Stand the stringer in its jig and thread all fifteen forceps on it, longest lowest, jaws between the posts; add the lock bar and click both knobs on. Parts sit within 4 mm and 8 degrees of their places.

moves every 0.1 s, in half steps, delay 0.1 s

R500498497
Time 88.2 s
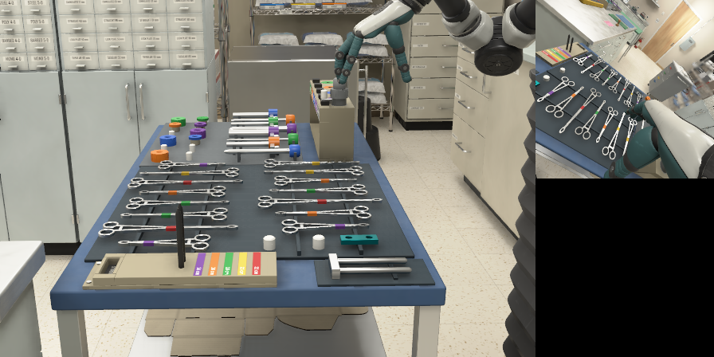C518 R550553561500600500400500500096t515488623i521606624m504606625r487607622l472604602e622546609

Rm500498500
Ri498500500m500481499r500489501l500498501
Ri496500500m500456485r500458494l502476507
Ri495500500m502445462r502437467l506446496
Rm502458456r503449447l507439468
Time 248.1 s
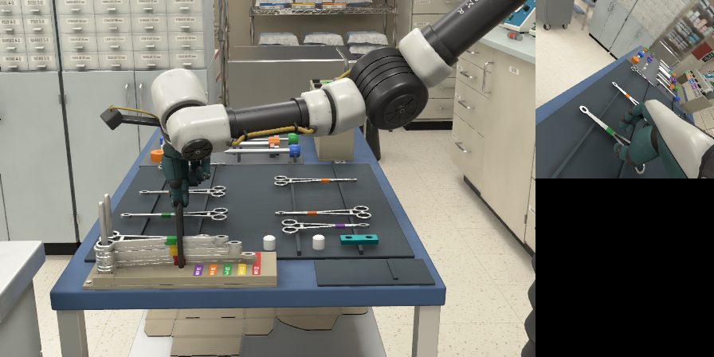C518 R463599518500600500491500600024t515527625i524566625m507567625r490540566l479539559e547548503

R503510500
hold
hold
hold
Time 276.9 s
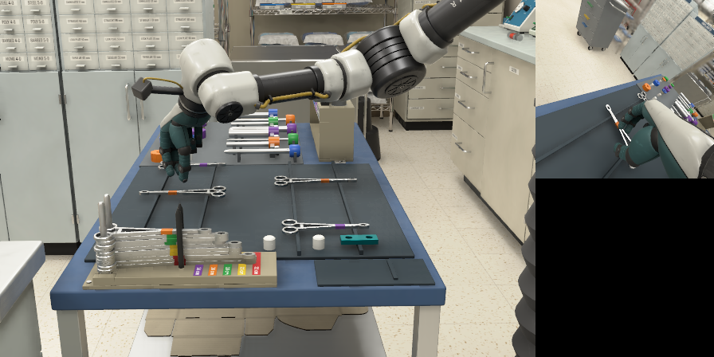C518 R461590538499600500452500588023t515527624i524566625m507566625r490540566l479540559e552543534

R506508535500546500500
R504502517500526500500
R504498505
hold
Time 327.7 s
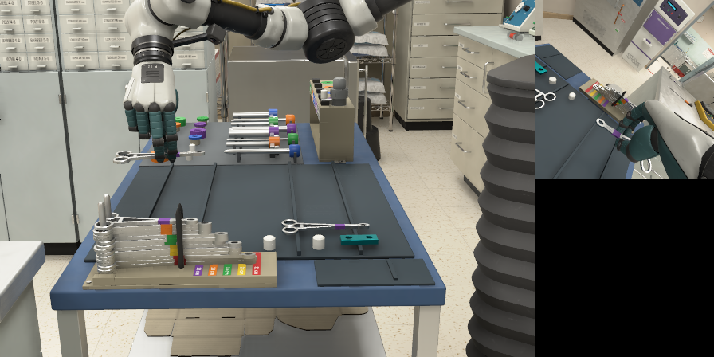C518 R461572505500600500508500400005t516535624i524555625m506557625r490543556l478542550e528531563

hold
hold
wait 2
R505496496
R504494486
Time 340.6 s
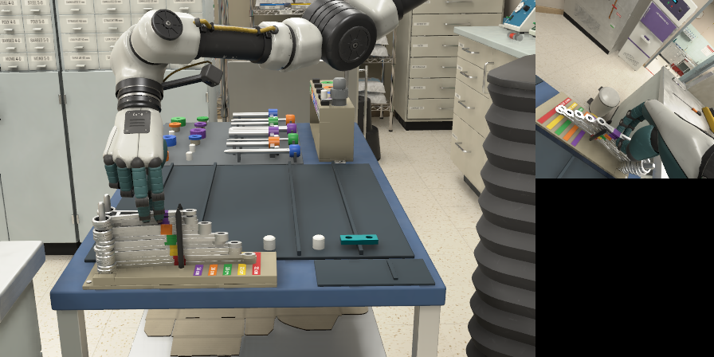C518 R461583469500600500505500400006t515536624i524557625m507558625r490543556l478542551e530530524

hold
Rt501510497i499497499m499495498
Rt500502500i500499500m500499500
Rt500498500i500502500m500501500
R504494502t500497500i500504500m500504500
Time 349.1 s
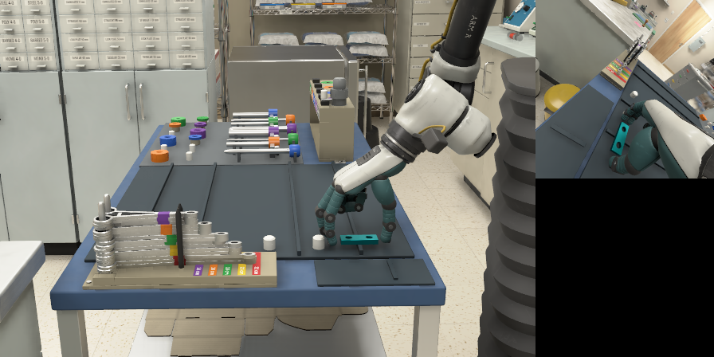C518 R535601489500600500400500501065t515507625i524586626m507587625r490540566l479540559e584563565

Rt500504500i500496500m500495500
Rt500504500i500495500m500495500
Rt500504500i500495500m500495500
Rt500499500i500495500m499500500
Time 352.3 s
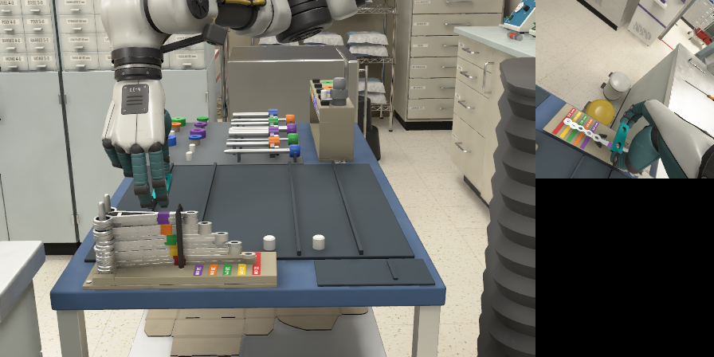C518 R463571463506597525499525403050t515513624i524579625m506579625r490542556l478542550e514519531

R441480505465486508500
R469488503480492507500
R491492502491498505500
hold
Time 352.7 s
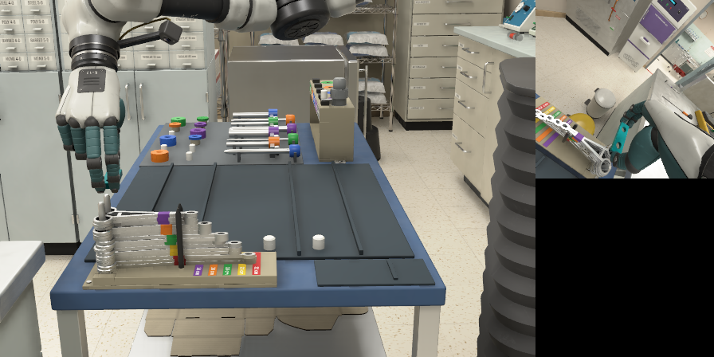C518 R449567462501600501508501400050t515513624i524579625m506579625r490542556l478542550e513517525

hold
hold
hold
hold
hold
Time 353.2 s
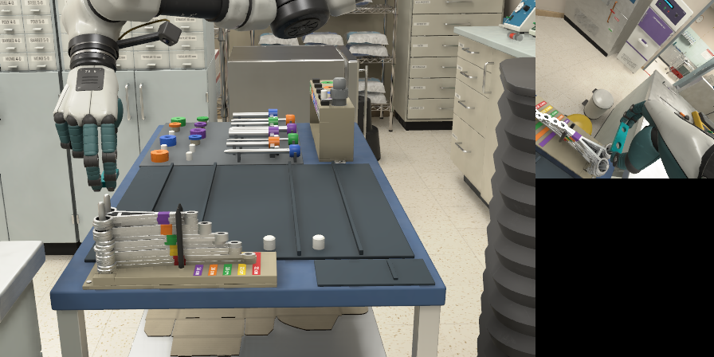C518 R448567462500600500508500400050t515513624i524579625m506579625r490542556l478542550e513517526

R508496504
hold
hold
hold
hold
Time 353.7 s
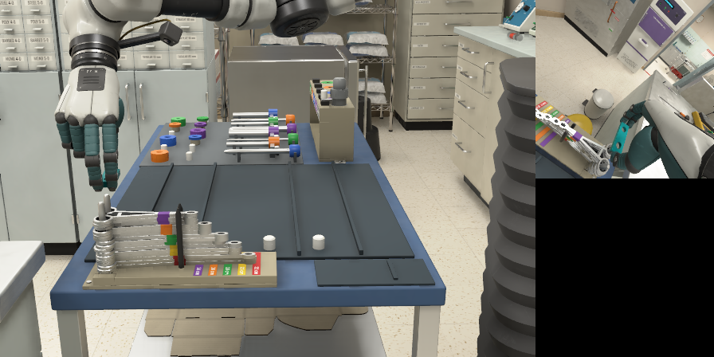C518 R449567463500600500508500400050t515513624i524579625m506579625r490542556l478542550e513516527

B504501494
B514504482
B523506470
B525507468
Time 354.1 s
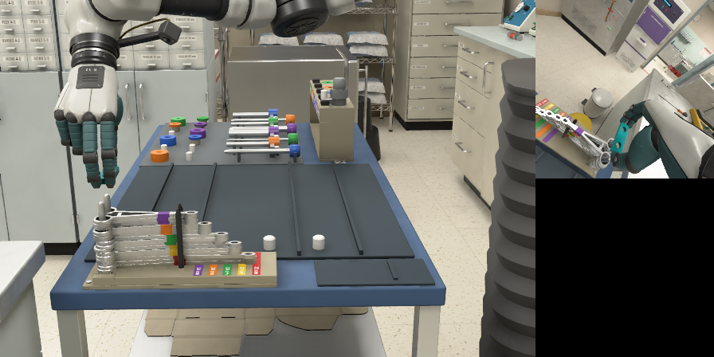C518 R447567467500600499505499400050t515513624i524579625m506579625r490542556l478542550e514516527

B517505478
hold
hold
hold
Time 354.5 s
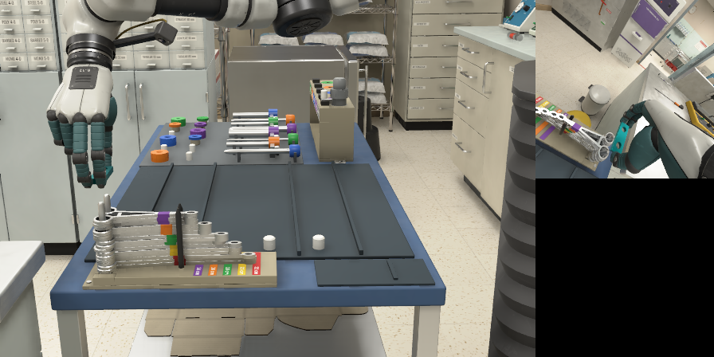C518 R445568467500600500500500400050t515513624i524579625m506579625r490542556l478542550e515516528

hold
hold
hold
hold
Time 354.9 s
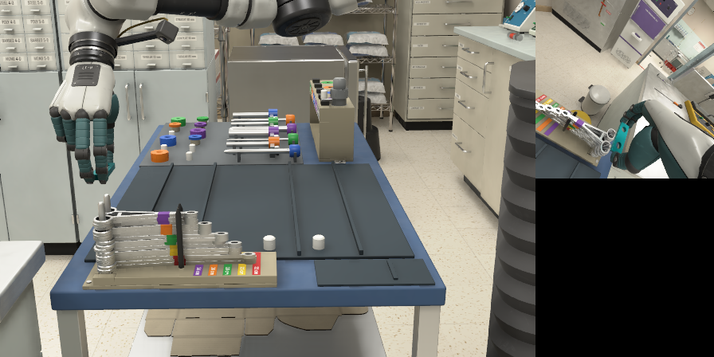C518 R445567470500600500500500400050t515513624i524579625m506579625r490542556l478542550e515516528

R506496500
hold
hold
hold
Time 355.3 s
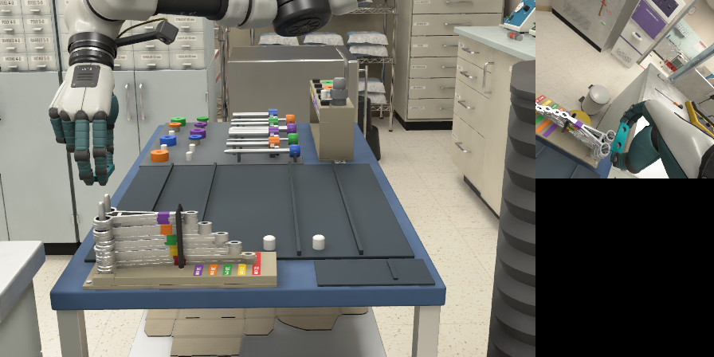C518 R445567469500600500500500400050t515513624i524579625m506579625r490542556l478542550e515516528

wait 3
R506496500
hold
hold
R506502500t500524495m500488497r500501500
R504510499
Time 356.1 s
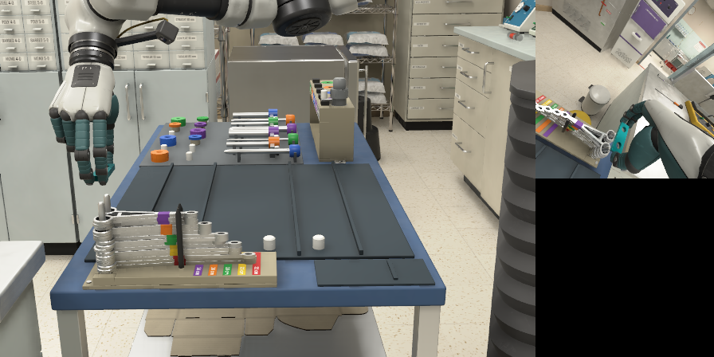C518 R445567469500600500500500400050t515513624i524579625m506579625r490542556l478542550e515516528

R503524497
R502534496
R502532496
R503522497
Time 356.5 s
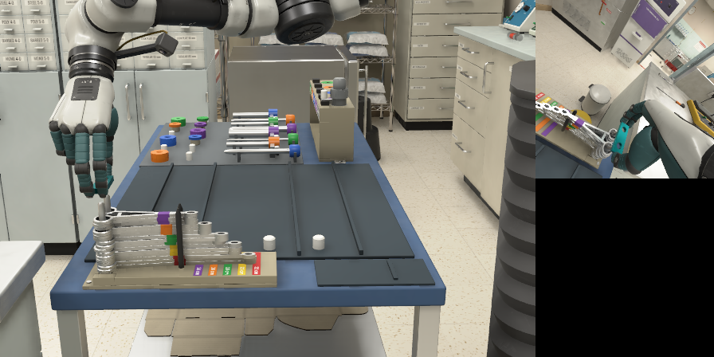C518 R444573469500600500500500400050t513513624i524578625m506579625r490543556l478542550e515519525

R504508499
Rt503524496
hold
hold
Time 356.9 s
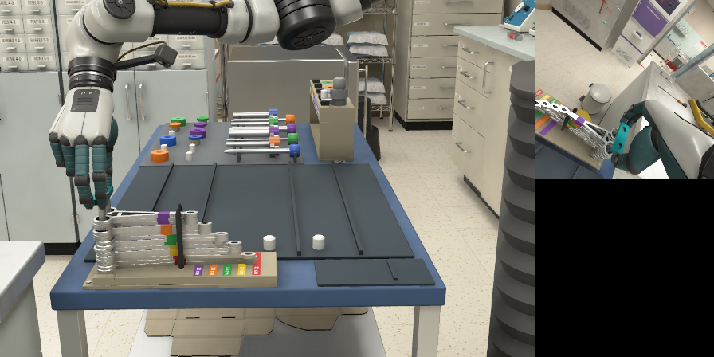C518 R444575468500600500500500400050t514513624i524578625m506579625r490543556l478542550e516520523

hold
R504496502
R504494502
R504494502
hold
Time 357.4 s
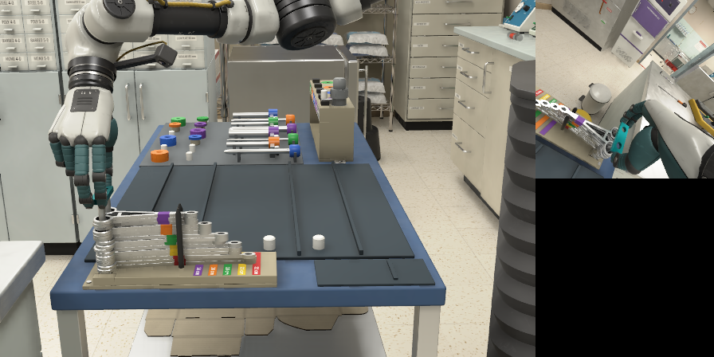C518 R444575468500600500500500400050t514513624i524578625m506579625r490543556l478542550e516520523

hold
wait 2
R506498500
R506500500
R507502502
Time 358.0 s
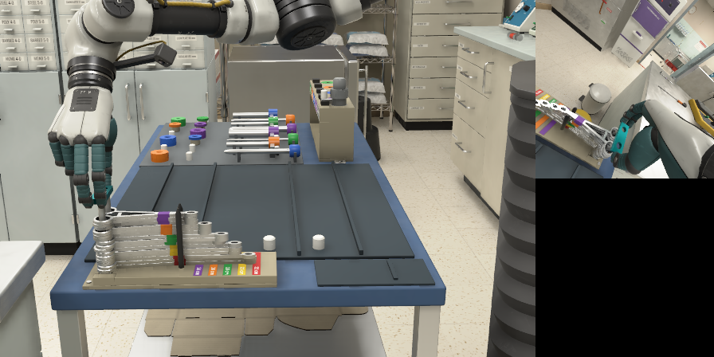C518 R444575468500600500500500400050t514513624i524578625m506579625r490543556l478542550e516520522

R507502502
R507502502
R506504500
R506506500
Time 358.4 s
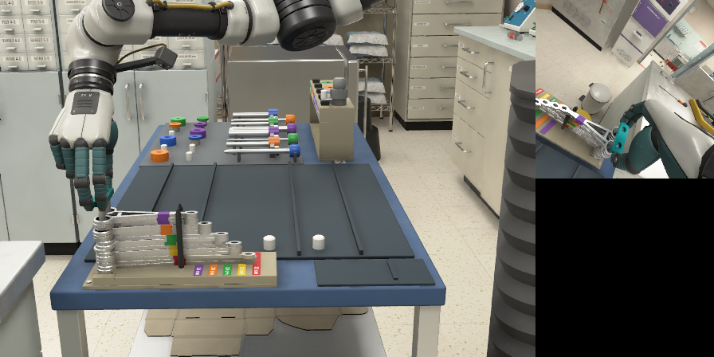C518 R444576468500600500500500400050t514513624i524578625m506579625r490543556l478542550e516521522

R506496500
hold
hold
hold
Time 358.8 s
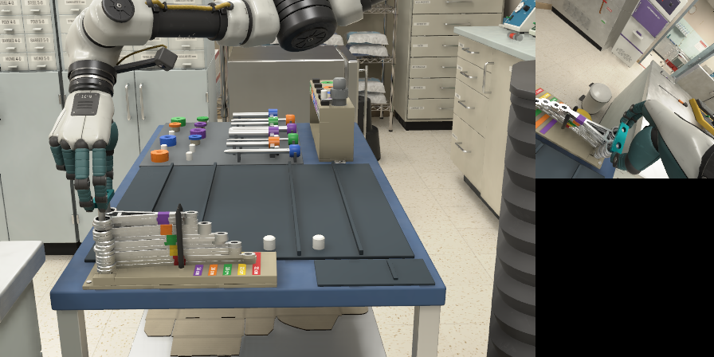C518 R444576468500600500500500400050t515513624i524578625m506578625r490543556l478542550e516521522

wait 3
R506492500
R506488500
R504488499
R503490500
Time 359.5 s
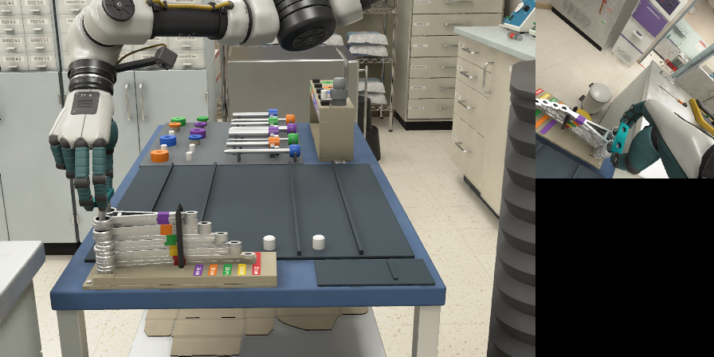C518 R444576468500600500500500400050t515513624i524578625m506578625r490543556l478542550e516521522

R503492500
hold
hold
hold
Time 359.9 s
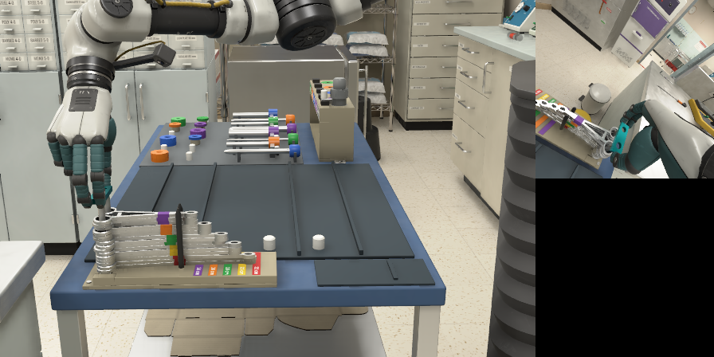C518 R444575468500600500500500400050t515513624i524578625m506578625r490543556l478542550e515520521

R506498500t503525496
hold
R506500500
R507502502
R507504502
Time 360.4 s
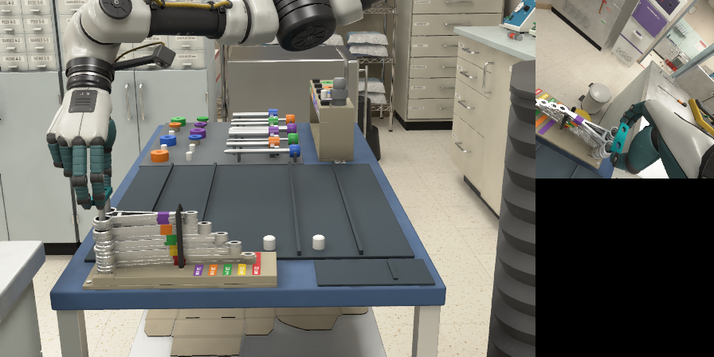C518 R443576468500600500500500400050t516513624i524578625m506578625r490543556l478542550e516521521

R507504502
R506494500
hold
Rt500525496
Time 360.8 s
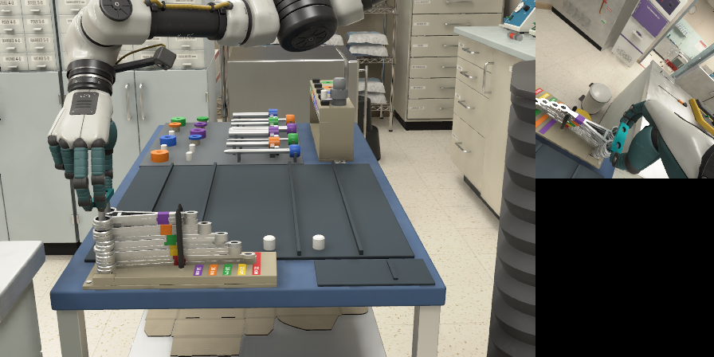C518 R444576468500600500500500400050t516513624i524578625m506578625r490543556l478542550e516521521

hold
hold
hold
R507492502500500500500
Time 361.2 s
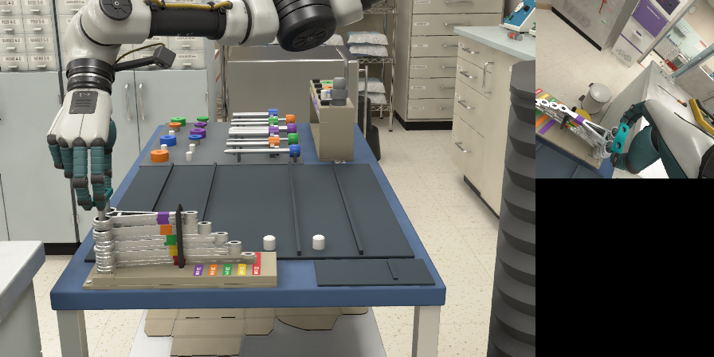C518 R444576468500600500500500400050t515513624i524578625m506578625r490543556l478542550e516521521

R508490501502500499500
R510490502
R513492502
hold
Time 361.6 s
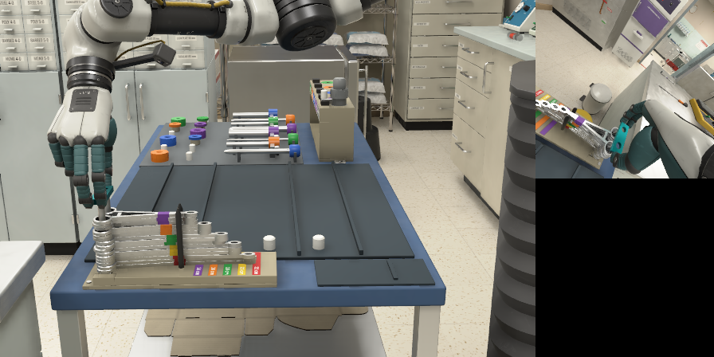C518 R444575468500600501500501400050t515513624i524578625m506578625r490543556l478542550e515520521

hold
hold
R506496500
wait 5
R506498500
hold
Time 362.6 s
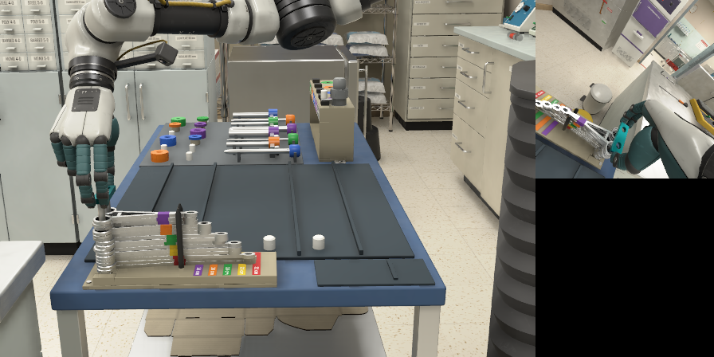C518 R445575468500600501500501400050t515513624i524578625m506578625r490543556l478542550e516520523

R506500500
R507502502
R507504502
R507502502
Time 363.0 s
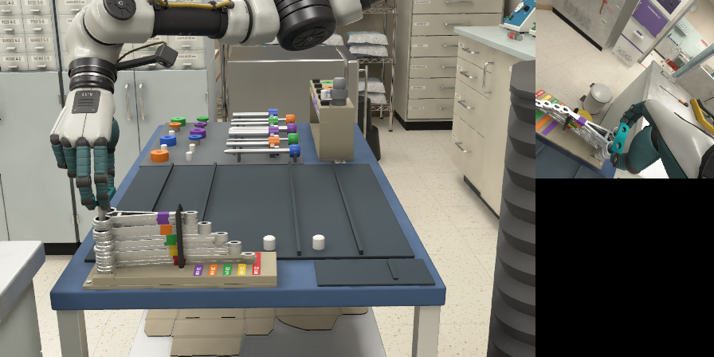C518 R445576468501600501500501400050t515513624i524578625m506578625r490543556l478542550e516521523

R506504500
R506504500
R506506500
R506506500
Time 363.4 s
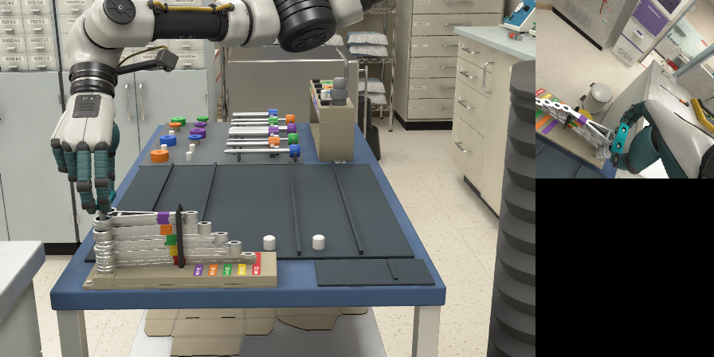C518 R445577468500600500500500400050t515513624i524578625m506578625r490543556l478542550e516521522

R506508500
R508508501
R508508501
R507508502
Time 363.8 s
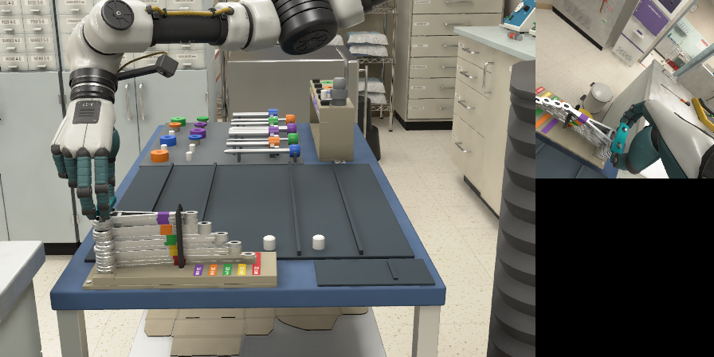C518 R445579468501600501500501400051t515513624i524578625m506578625r490543556l478542550e516522521

R506504500
R506500500
hold
hold
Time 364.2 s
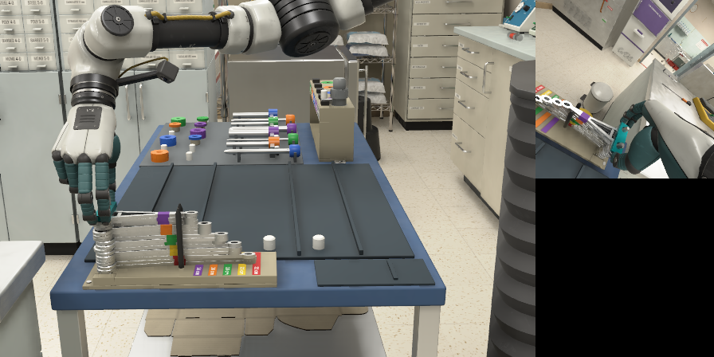C518 R445581468500600501500501400050t514513624i524578625m506578625r490543556l478542550e516523520

Rt502519497i499492499m500491498
Rt501506500i500497500m500497500
Rt500499500i500501500m500501500
Rt500497500i500503500m500503500
R507494502t500496500i500505500m500505500
R507490502t500494500i500508500m500508500r500499502l500498504
R506478500t500496500r500498506l500499503
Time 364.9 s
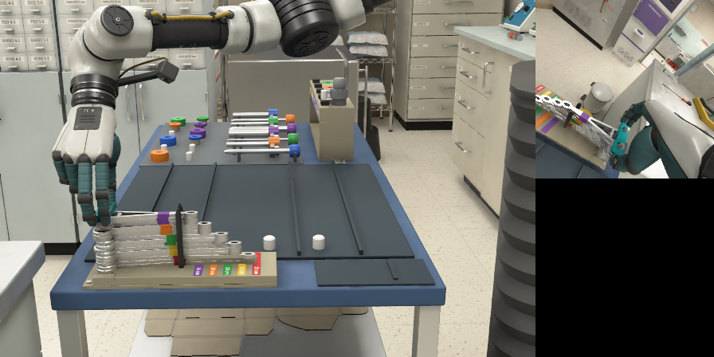C518 R445581468501600501500501400057t515509624i523581625m506581625r490543556l478542550e516523520

R506464500t500498500r500499504l501498506
R505450503i500501500m500501500r500499503l501499503
R505442503t501501500r500498504l500500502
R505450503l500500502
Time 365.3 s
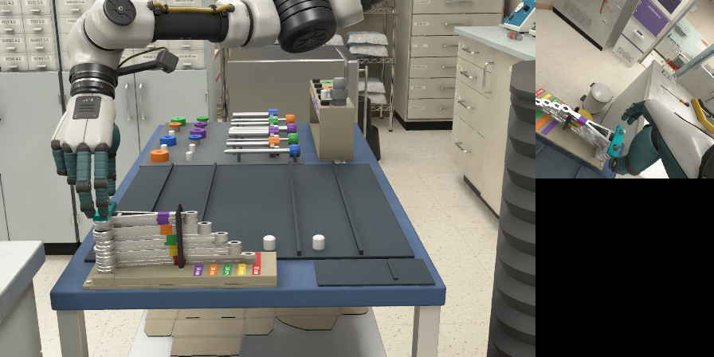C518 R445576468500600501500501400067t514505624i523588625m506588625r490541561l479540556e516521523

R506468500
R506484500r500500502
Rr500501501l500500502
Rr500501501
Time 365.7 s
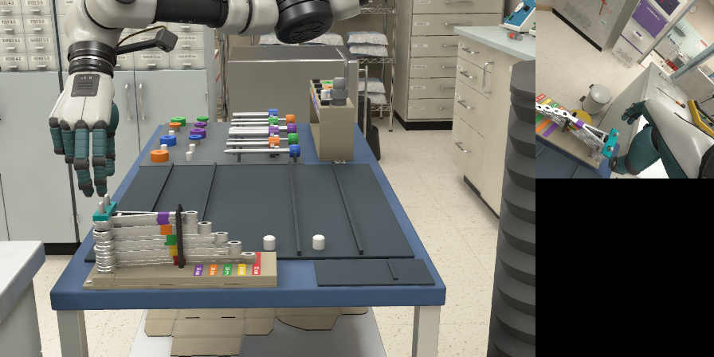C518 R445570468500600501500501400066t515506624i523588625m506588625r490539565l478540558e515518525

hold
hold
Ri500501500m500499500
Rt500496501i498505501m499487496
Rt500489500i495512500m499466480
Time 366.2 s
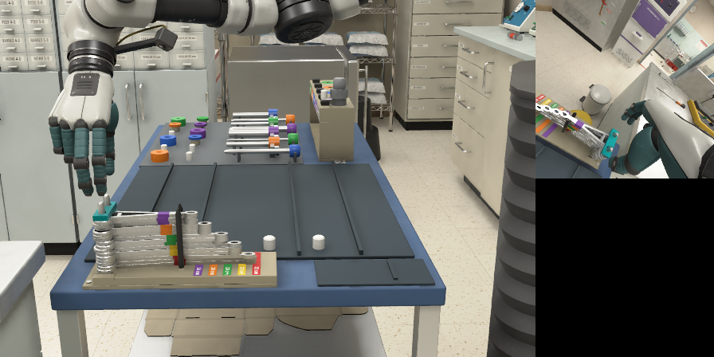C518 R445570468500600501500501400066t515506624i524588625m506587625r490540566l478540559e515518525

Rt500484499i494515499m499461462
Rt500486498i494512498m500472459
Ri498506498
Ri498502499m501497489
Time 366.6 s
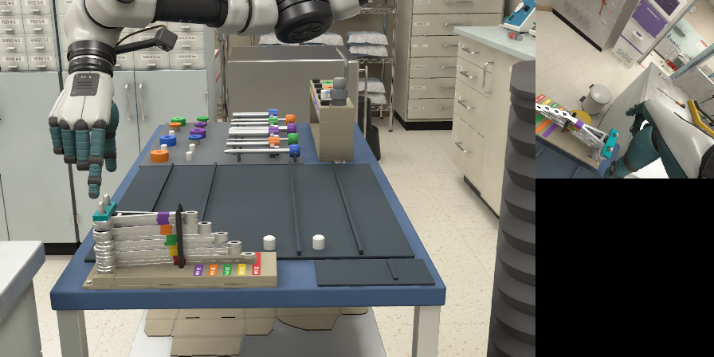C518 R445570468501600501500501400071t515489624i517605624m505545584r490540566l478540559e515518525

Rm501499494
Rm501500495
R506496500500502500500t500511501i499488501
R507498496500504500500i499488501
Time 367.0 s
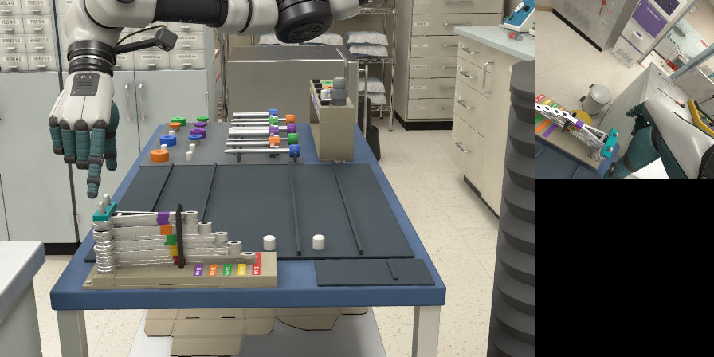C518 R445570468501600501500501400070t515488623i516603625m506544575r490540566l478540559e515518525

R514502486500510500500t500514500i500488500
R524508469501520502500t500512500i500490499
R536516456501532502500t500513500i500489500
R546522446501540502500t500514500i500487500
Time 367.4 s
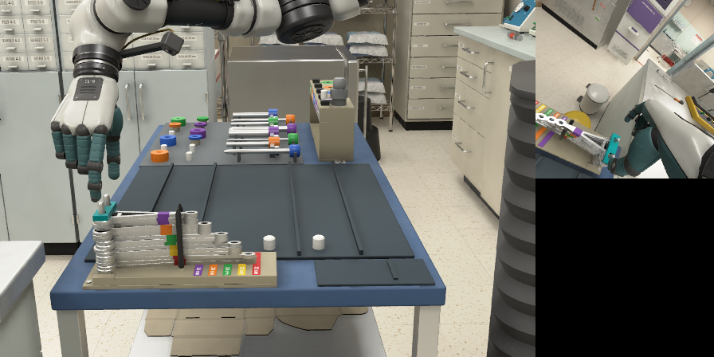C518 R446571466501600501494501400048t515503624i515588625m507544574r490540566l478540559e515519528

R551524446498546501500t500512500i500488500
R555526448498548501500t500510500i500488500
R559526458498548501500t500509500i500495500
R562526468499548498500t500503500
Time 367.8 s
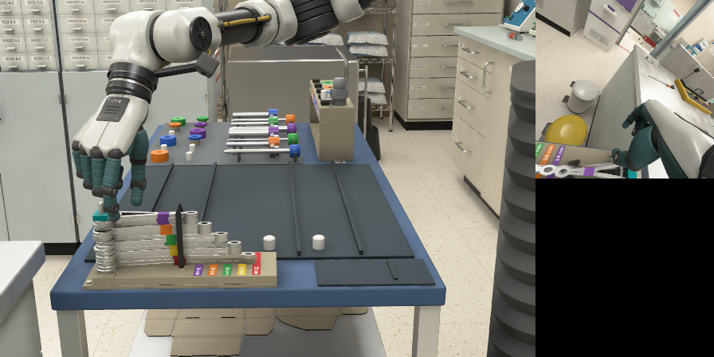C518 R456576455500600501464501407023t515520624i515571625m507544574r490540566l478540559e518521536

R565526481500548500500t500503499i500493499
R570528493500550500500t500502500i500498500
R579528507498550501500t501506499i501493499m500500499
R586528521498552501500t500501501i500502501m499500500l501499500
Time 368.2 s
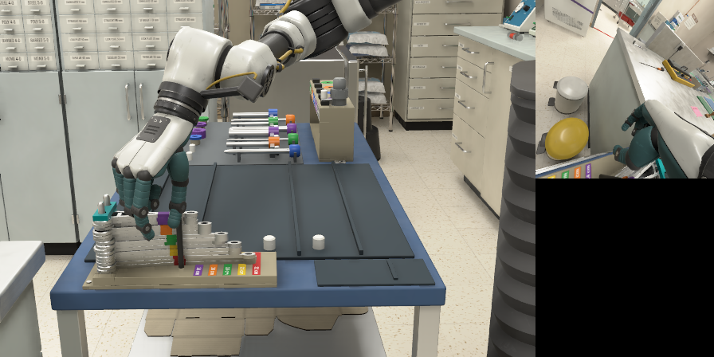C518 R468582452500600501437501422017t515524624i515567625m507544574r490540566l478540559e522527541

R595528535498554501500t500505499i500494499m500500499r500500499
R601530545500556500500t499498501i499503501m500500501r500500501
R598528551500552500500i500502500
R585524548500544500500r500500501
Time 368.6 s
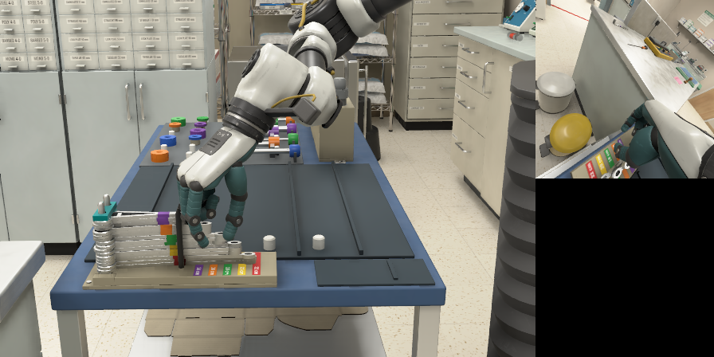C518 R483587457500600500417500444012t515527624i515565625m506544573r490540566l479539559e527530549

R566516538500532500500
R542510522502520499500
R522504510
hold
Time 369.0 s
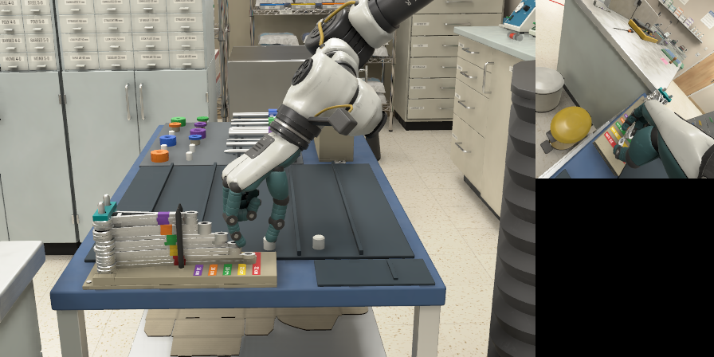C518 R497591465500600500406500465017t515524625i516568625m507544574r490540566l479539559e534538554

R502498499500500500500
R500498497
hold
B499500500
B491499500
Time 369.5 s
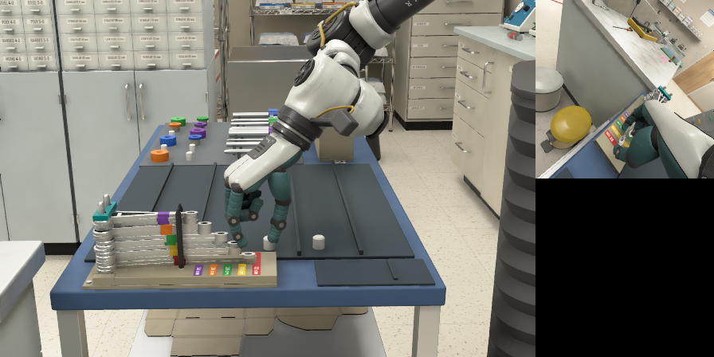C518 R497591465500600500406500465017t515524625i516568625m507544574r490540566l479539559e535538554

B477496500
B462494499
B453492499
B453492499
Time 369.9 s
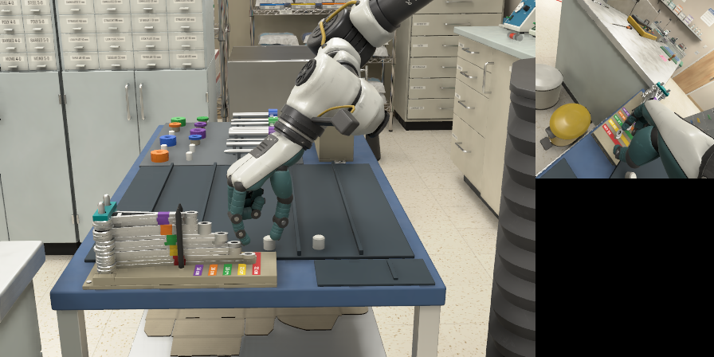C518 R498592469500600501406500465017t515524625i516568625m507544574r490540566l479539559e536537563

B461493499
B476496499
hold
hold
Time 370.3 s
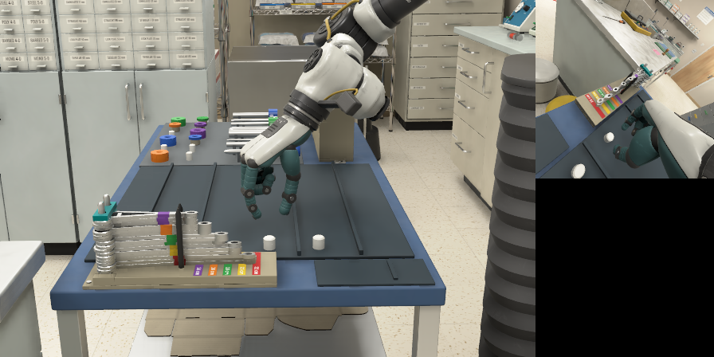C518 R502591492500600499406499466017t515524625i516568625m507544574r490540566l479539559e540539579

hold
hold
hold
hold
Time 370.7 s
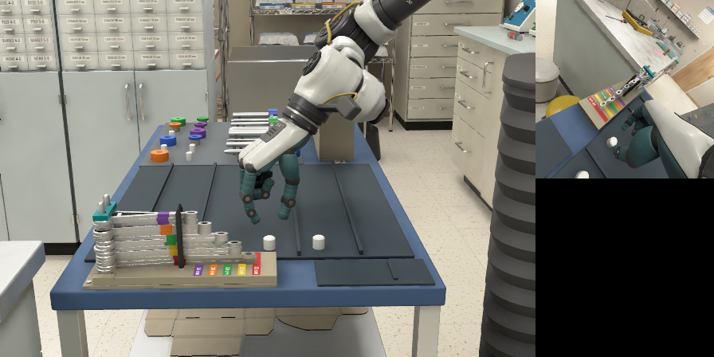C518 R501592488500600500406500466017t515524625i516568625m507544574r490540566l479539559e540539578

hold
hold
hold
hold
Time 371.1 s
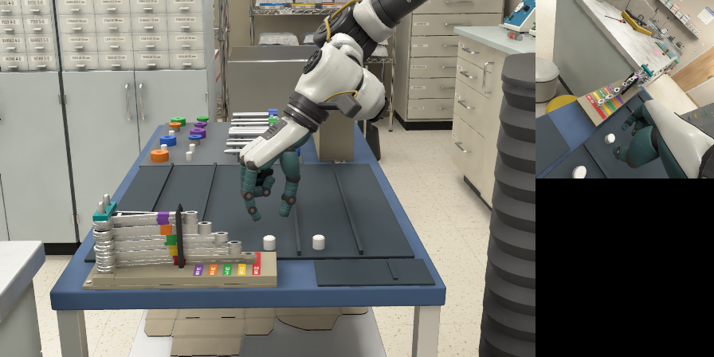C518 R501591490500600500406500466017t515524625i516568625m507544574r490540566l479539559e539538579

hold
hold
hold
hold
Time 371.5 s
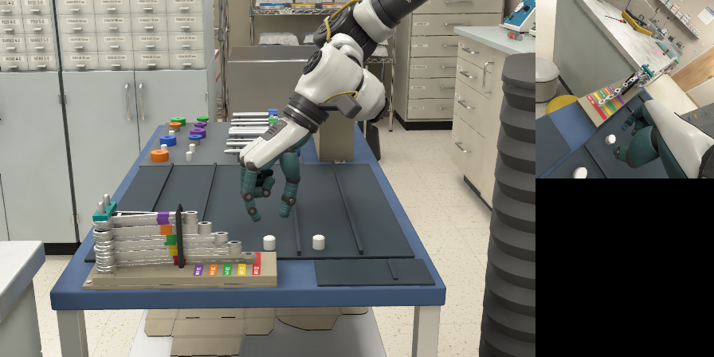C518 R501591490500600500406500466017t515524625i516568625m507544574r490540566l479539559e539538579

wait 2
R502502499
R502508499
R500524497
R499538496
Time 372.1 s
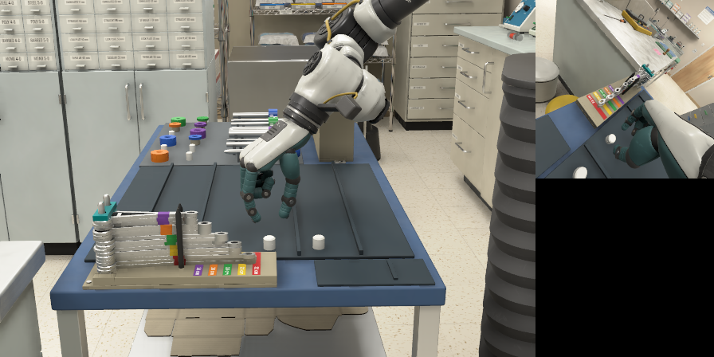C518 R501592490500600500406500466017t515524625i516568625m507544574r490540566l479539559e540539578

R499546496
R500540497
R500528497
R500512497
